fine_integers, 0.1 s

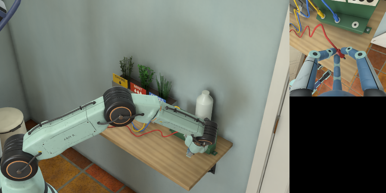R 633 -79 91, 17 52 -83, 18 -85 -50, 11, tips 0 -13 146, 14 10 147, -11 3 144. Base. Camera -115 -1028 1290, 38 69 -62, 87 -49 0
63330,-7864,9146,-25784,-1778,-2851,1135,0,-1318,14556,1362,958,14713,-1069,330,14361,0,0,0

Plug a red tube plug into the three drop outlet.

64850,-7273,9234,-24157,61,-4102,0,0,-511,14160,-145,-64,13863,-173,137,13928,-1,8,4
